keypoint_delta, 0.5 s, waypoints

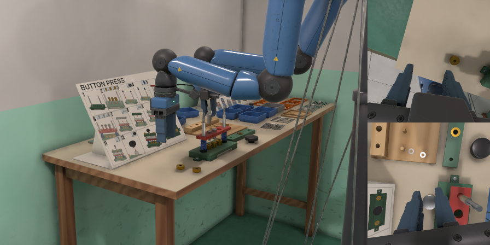R 97 371 1628, 11 94 33, 94 0 -33, 23. L -53 370 1297, 0 100 0, 41 0 91, 52. Base. Camera 502, 0 25 97, 100 0 0

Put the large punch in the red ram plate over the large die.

R529499445517501496497501496 L501500500499501500500501500
